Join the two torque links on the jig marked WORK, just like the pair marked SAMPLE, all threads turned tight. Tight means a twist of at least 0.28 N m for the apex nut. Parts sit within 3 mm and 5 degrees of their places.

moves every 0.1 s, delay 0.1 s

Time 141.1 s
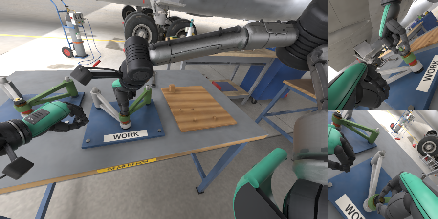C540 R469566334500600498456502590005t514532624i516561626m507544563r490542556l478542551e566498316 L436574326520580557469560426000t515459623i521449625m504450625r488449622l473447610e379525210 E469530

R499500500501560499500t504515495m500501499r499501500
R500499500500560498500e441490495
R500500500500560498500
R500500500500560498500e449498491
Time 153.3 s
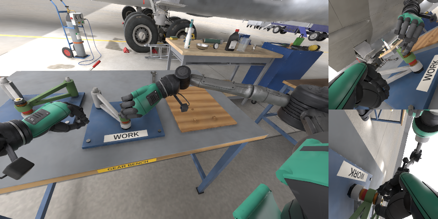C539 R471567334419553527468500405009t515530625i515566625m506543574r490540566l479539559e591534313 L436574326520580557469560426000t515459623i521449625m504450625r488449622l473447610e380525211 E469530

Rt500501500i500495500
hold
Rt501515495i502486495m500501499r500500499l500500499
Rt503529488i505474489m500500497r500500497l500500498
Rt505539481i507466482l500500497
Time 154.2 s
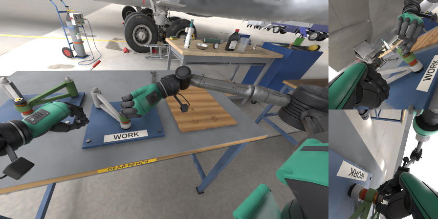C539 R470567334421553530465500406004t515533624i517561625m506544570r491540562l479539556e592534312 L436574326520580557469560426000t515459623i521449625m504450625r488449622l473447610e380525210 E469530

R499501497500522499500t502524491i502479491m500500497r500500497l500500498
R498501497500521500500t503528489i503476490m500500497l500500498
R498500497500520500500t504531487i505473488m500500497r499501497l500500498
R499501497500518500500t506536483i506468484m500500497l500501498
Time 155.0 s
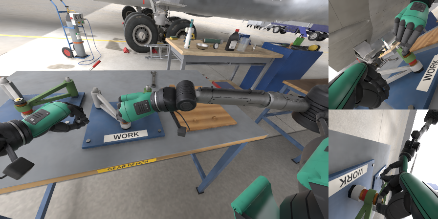C539 R470568334448554567421501438004t513532624i516560625m506544563r490541557l479541551e596532309 L436574326520580557469560426000t515459623i521449625m504450625r488449622l473447610e379525210 E469530

R497500498500521500500
R498500498500517500500
R499500499500512500500
hold
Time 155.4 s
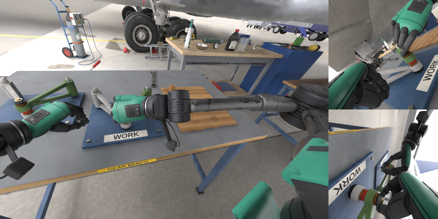C539 R470567334468554578408501461005t513532625i516559624m506545563r490543556l478542550e591534313 L436574326520580557469560426000t515459623i521449625m504450625r488449622l473447610e380525210 E469530

R500500499
hold
hold
R501500500500497500500t504521493i502483494
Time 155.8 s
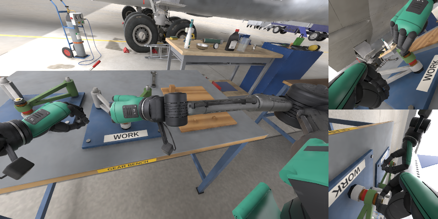C539 R470567334471554579406501466005t514532625i516560625m506545563r490543556l478542550e589534314 L436574326520580557469560426000t515459623i521449625m504450625r488449622l473447610e380525210 E469530

R501500500500494500500t500499500i500499500
R502500500500492500500i500501500
R502500501500489499500t500499500i500501500
R503501501500486499500t500499500i500502500
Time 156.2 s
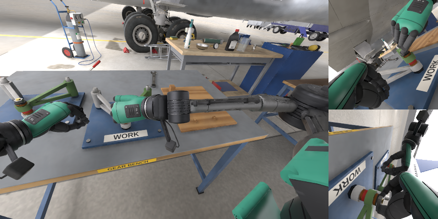C539 R470568334465554577409500459008t513530625i516561625m506545563r490543556l478542550e592534312 L436574326520580557469560426000t515459623i521449625m504450625r488449622l473447610e380525211 E469530

R503501501500483500500t500498500i500502500
R503500502500483500500t501493499i500507500m500499504r500499504l500499503
R502499503500483500500t502493499i500508500
R502500503500484500500t502497500i500509500m500499508r500498507l501498506
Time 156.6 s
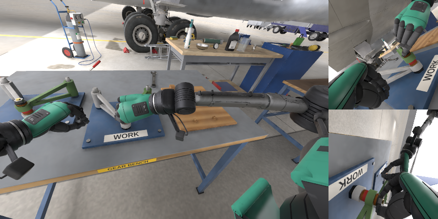C539 R470568334449554567421501439012t513528625i516565625m506545563r490543557l478541551e596532309 L436574326520580557469560426000t515459623i521449625m504450625r488449622l473447610e379525211 E469530

R501500502500484501500t501500500i500502500m500499507l500499503
R501500501500483500500t500502500i499497500m500500506r500501503
R501499501500482500500m500500504r500500502l500500502e495508504
R501499502500477500500r500500502
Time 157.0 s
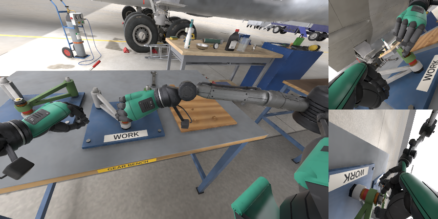C539 R470568334435554554437501422017t515524624i515571625m506543572r490541563l478540556e596532309 L436574326520580557469560426000t515459623i521449625m504450625r488449622l473447610e380525211 E469530

R502500505500465500500i500499500e478516517
R502499506500457501500l500500502e465516525
R501499505499459501500r500499501
R499498504500468500500e460513522
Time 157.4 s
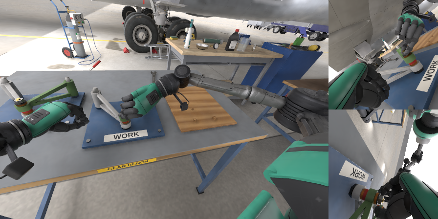C539 R471568334418554519478501402016t515525624i515569625m506543574r490541565l478540558e588538315 L436574326520580557469560426000t515459623i521449625m504450625r488449622l473447610e379525211 E469530

R499499502500482500500
hold
R501500499501499499500l501499501
hold
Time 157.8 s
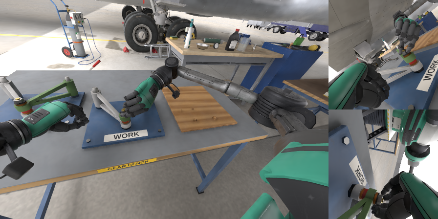C540 R471567334415553493508500400016t515525624i515569625m506543574r490540566l478540559e578541320 L436574326520580557469560426000t515459623i521449625m504450625r488449622l473447610e380525210 E469530

hold
R500500500500500500500
R500500500
Rt500504500i500495500
hold
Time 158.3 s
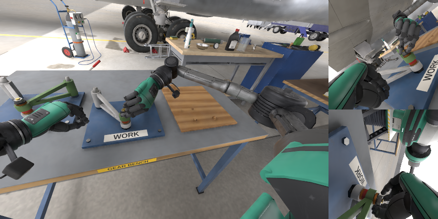C540 R471567334416553493508501400016t515525624i515569625m506543574r490540566l479539560e578541320 L436574326520580557469560426000t515459623i521449625m504450625r488449622l473447610e380525210 E469530

Rt500504500i500495500
Rt500504500i500495500
Ri500495500
Rt500503500i501495500
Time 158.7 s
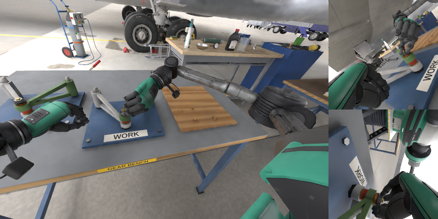C540 R471567334416553493508501400009t515530624i515564626m506543574r490540566l479539560e578541320 L436574326520580557469560426000t515459623i521449625m504450625r488449622l473447610e380525210 E469530

Rt500501500i500498500
Rt502515495i503484494m500500498r500500498l500501498
Rt503528489i505472487m500500497r500500497l501500497
Rt504536483i507465481m500500497
R500500500500503500500t503527489i505473487m500500497r500500497l501500497
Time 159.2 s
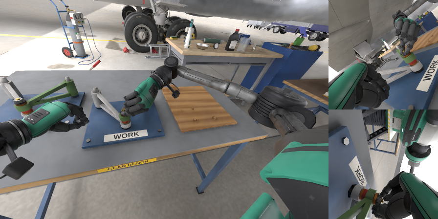C539 R471567334416553493508501400004t515532624i516560625m506543572r490540564l479539558e578541320 L436574326520580557469560426000t515459623i521449625m504450625r488449622l473447610e380525210 E469530

R500501499499508500500t503528488i505472486m500500497r500500497
R500501498499512501500t503525490i505474488m500500497l500500497
R500500498500514501500t503528488i505473487m500500497r500500497l500500498
R500500498500514500500t505532486i506470485m500500497l500500498
